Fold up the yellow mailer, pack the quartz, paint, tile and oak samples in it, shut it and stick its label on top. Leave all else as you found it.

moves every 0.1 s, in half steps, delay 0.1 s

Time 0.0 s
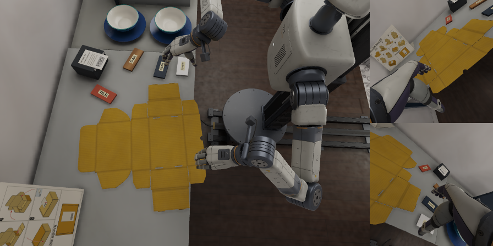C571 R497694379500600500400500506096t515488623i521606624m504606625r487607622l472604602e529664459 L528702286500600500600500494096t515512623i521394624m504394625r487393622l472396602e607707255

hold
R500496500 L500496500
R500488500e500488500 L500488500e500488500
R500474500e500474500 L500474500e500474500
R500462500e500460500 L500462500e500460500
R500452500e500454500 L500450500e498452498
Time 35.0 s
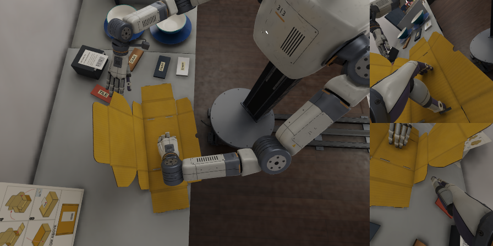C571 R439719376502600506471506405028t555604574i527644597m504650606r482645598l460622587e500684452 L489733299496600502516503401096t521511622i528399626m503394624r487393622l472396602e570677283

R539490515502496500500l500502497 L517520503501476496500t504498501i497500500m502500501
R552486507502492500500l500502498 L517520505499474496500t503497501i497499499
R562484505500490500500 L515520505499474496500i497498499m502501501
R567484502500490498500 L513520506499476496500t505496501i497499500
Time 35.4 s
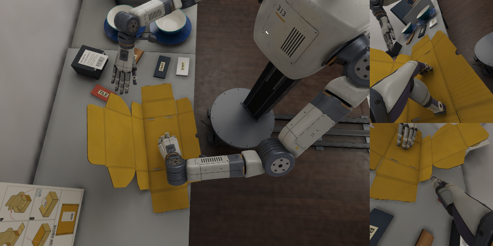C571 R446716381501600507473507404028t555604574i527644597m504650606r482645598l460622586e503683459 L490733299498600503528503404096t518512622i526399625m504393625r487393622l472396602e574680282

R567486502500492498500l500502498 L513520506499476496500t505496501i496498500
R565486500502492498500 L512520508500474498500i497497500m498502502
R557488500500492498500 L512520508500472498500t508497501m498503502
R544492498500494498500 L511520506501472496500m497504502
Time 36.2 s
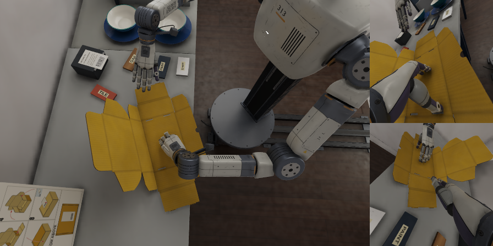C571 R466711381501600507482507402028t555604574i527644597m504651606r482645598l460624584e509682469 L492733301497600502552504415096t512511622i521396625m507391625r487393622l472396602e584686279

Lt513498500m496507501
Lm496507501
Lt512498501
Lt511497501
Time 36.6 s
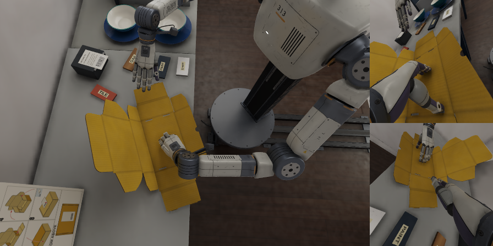C571 R466711382501600507482507402028t555604574i527644597m504651606r482645598l460624584e509682469 L492733301497600502552504415096t515511622i521396625m503392625r487393622l472396602e584686279

R500500498 Lt508496501m498506502
Lt508496501m499506502
Lt507497501
Lm499506502
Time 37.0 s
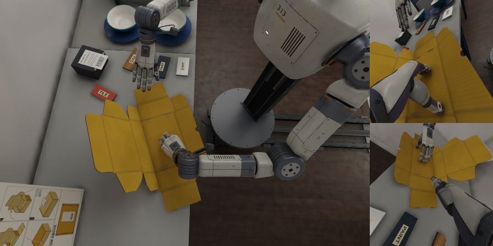C571 R467711381501600507482507402028t555604574i527644597m504651606r482645598l460624584e509682469 L492733301497600502552504415096t516511622i521396625m503393625r487393622l472396602e584686280

hold
Lt507497501
Lt506497500m500506501
hold
Ri500502497r500502498
Rt507495503i499498502m500502498 Lt506496501
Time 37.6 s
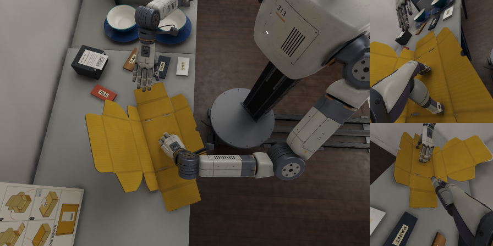C571 R466711381501600507482507402028t555604574i527644597m504651606r482645598l460624584e509682469 L492733301497600503552504415096t515512622i521396625m503393625r487393622l472396602e584686280

Rt522473517i498488512m500495504r501499501l500500499 Lt504496502
Rt518444535i496475520m500480514r503486513l503495506 Lt504496501m500507502
Rt488419545i496475517m499466518r504477518l507489512
Rt442411533i497478512m499467513r504472517l509488512
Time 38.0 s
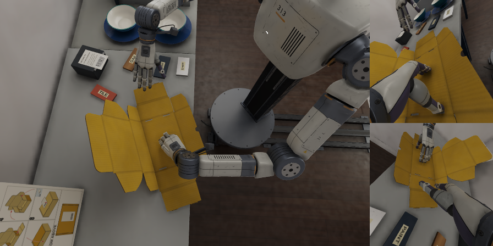C571 R466711381501600507482507402049t577566600i523622616m504637616r484635608l462620589e509682469 L492733301497600503553504415096t515512622i521396625m503393625r487393622l472396602e584686280

Rt447438515m500479506r502479510l508488510 Lt504496501
Rt463467500m500488502r501489504
Rt487488497r500493502l502495504
Rt494496499 Lm501508502
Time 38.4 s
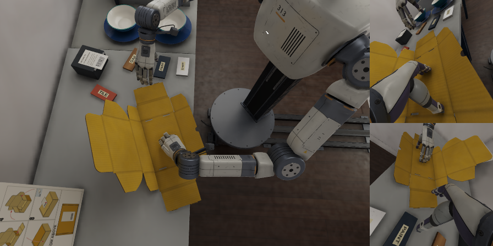C571 R466711381501600507482507402096t519490624i521605624m504608625r487611621l471604602e509682469 L492733301497600503553504415096t515511622i521396625m503393625r487393622l472396602e585686279

hold
hold
hold
hold
Lm500508502
hold
Lm500509502
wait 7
Lm501510501
hold
hold
hold
hold
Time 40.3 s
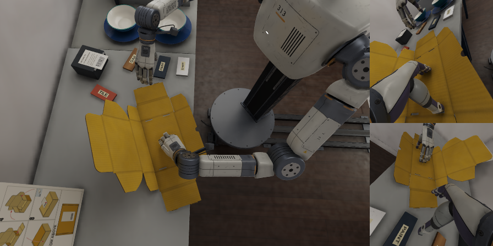C571 R466711381501600507482507402096t516488623i521605624m504606626r487607622l472604602e509682469 L492733301497600503553504415096t515512622i521396625m504393625r487393622l472396602e584686279

Lm501510502
R498502498500502498500
R487502484501522492500
R476502468501548482500 L508522499
R466500455500568476500
R465500453499576474500 L506524499m501511502
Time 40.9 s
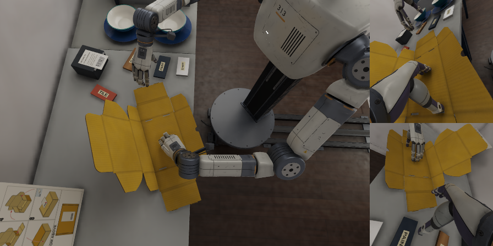C571 R464711378510599506463509408096t516488623i521605624m504606626r487607622l472604602e508684465 L492733301497600503553504415096t515512622i521396625m504393625r487393622l472396602e585686279

R463500452499580474500e489532427
R463500452501580473500
R458502449501578471500 L508526499
R455502443501576469500
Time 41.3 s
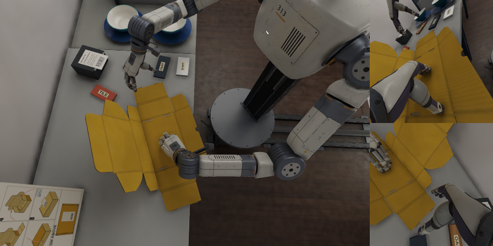C571 R458710368528596495423520439096t516488623i521605624m504606626r487607622l472604602e506690451 L492733301497600503553504415096t515512622i521396625m504393625r487393622l472396602e584686280

R449512440499560472500 Lm500511503
R444524439498540476500
R456554439499520482500
R481580438498510488500
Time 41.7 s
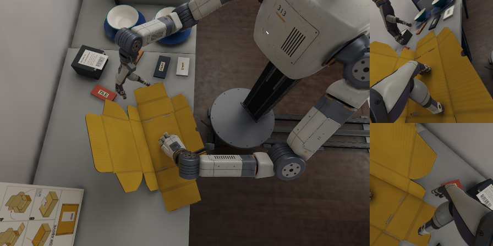C571 R449713357541589481411535469096t516488623i521605624m504606626r487607622l472604602e501691434 L492733301496600503553504415096t515512622i521396625m504393625r487393622l472396602e585686280

R527564457497504492500
R574520481493504497500
R605484487494502503500 Lm500511502
R620476476500498510500
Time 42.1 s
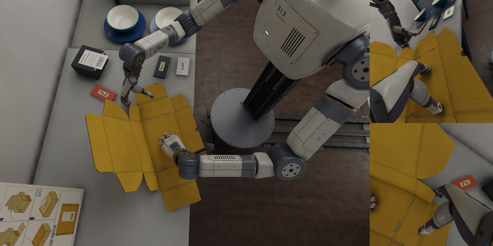C571 R456721349545586477412538472096t516488623i521606624m504606626r487607622l472604602e504694429 L492733301496600503553504415096t515512622i521396625m504393625r487393622l472396602e585686279

R601490439508494521500
R572512406514492532500
R530530395517490529500
R494534412518492521500i501500500 Lm501512502
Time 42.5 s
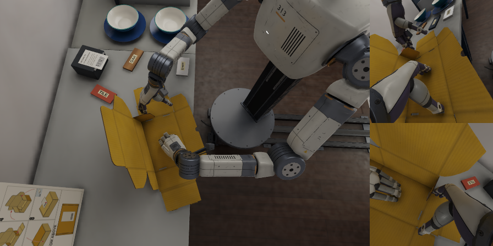C571 R474721337531594483408525471096t516488623i520606624m504606626r487607622l472604602e511700426 L492733301496600503553505415096t515512622i521396625m504393625r487393622l472396602e585686280

R480526447514494512500
R488514476
R495506495
R496502501t499506501i501498500m500497499r500496500l500498501
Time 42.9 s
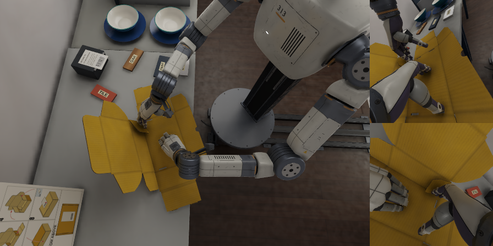C571 R472725328524597492407520469096t516488623i521604625m504606626r487607622l472604602e510698415 L492733301496600503553504415096t515512622i521396625m504393625r487393622l472396602e585686280

R493484516497502494500t499517501i500489500m500488499r500488500l500492504
R486460537496502489500i500490500m500488500
R477436553495502485500t500512500i500492499m500487500r500489500 L508520499m500512501
R467422555496502487500t500513500i500491499m500487500r500489500l501492503 L508512499
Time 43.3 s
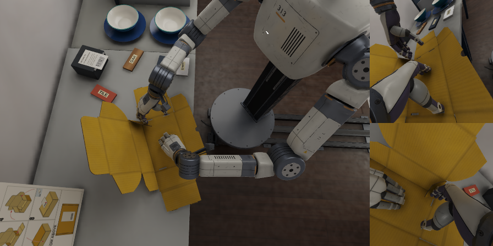C571 R471719333528595490408524470074t515504624i521592626m504594625r487596622l472597606e509698417 L492733301496600503553504415096t515512622i521396625m504393625r487393622l472396602e585686280

R463426545494502491500t500514500i500489500m500488500r500489500l501481503 L506498499
R470440534493500497500t500513500i500488500m500488500r500489500l500481502 L504482497
R514464530495484507500t500504500i500488500m500488500r500488500l500487500 L481480475497506496500m501507501
R569482532497464519500t500502500i500495500m500495500r500489500 L452486448498518498500t499501501m500495500
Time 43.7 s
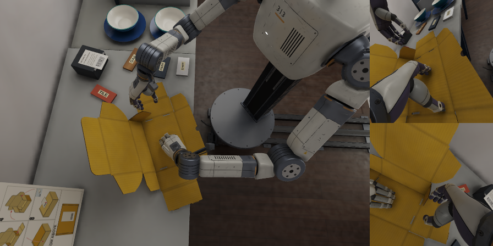C571 R465706341532594486409527469045t515519624i521579625m504579625r487582622l472578609e504694422 L493731301498600503553503415093t518508623i521396625m504404626r487393622l472396602e585686279

R614496526497448527500t500502500i500495500m500496500r500495500 L440494436500524500500t497503500m500490499
R633502517495442529500r500497500 L445498441500522500500t497504500m500491499
R640514499490444532500t501505499i500496499m500498499e542520566 L465500462500514500500m500495499
R636530486484450533500t500501500i500499500m500499500 L487500482
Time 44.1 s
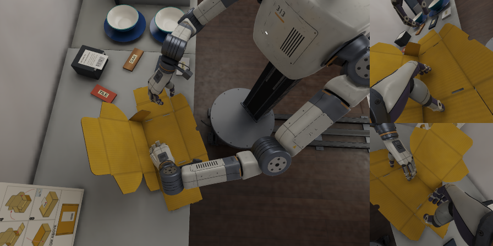C571 R486705346518598492421509439037t515521624i521572625m504573625r487573622l472575609e509697434 L482730290499600503540503408096t516512623i521396625m504395626r487393622l472396602e569675282

R626542477479456532500 L499502494
R615546473479460530500
R578534480485474519500
R535518492491488508500 L500502500
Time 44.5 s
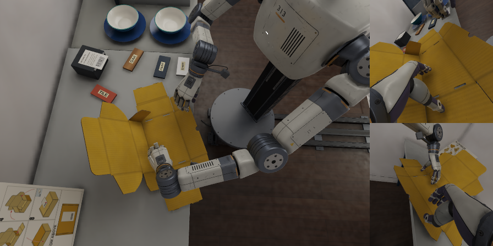C571 R509712341500598482443485419036t515521624i521572625m504572625r487573622l472575609e520702445 L481730288499600503539503408096t515513623i521396625m504394625r487393622l472396602e565671284

hold
hold
hold
hold
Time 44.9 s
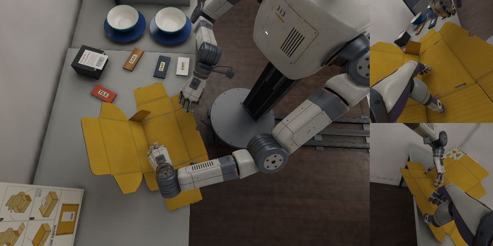C571 R511714341499598480445482418036t515521624i521572625m504572625r487573622l472575609e523703447 L481730288499600503539503408096t515513623i521396625m504394625r487393622l472396602e565672284

hold
L502500502
R500500502 L506498501
L506498501
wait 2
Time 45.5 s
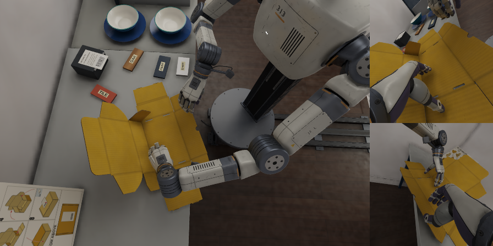C571 R511714341499598480445482418036t515521624i521572625m504572625r487573622l472575609e523703448 L482730288499600502539503408096t515513623i521396625m504394625r487393622l472396602e566672283

hold
hold
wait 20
R500510502498498500500 L504502501500498500500
R499524504494496503500 L507504503
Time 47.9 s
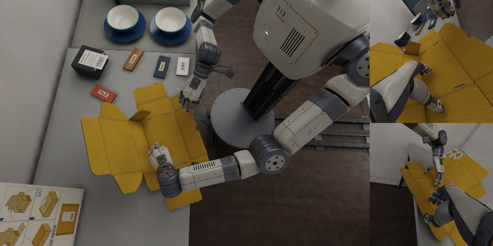C571 R511714341499598479445482418036t515521624i521572625m504572625r487573622l472575609e523703448 L482730289499600503539503408096t515513623i521396625m504394625r487393622l472396602e566672283

R498556500487496506500 L506508501500498500500
R497578496481498507500 L502510502
R497578494481498507500 L500516500
R492558491483500505500 L500518500
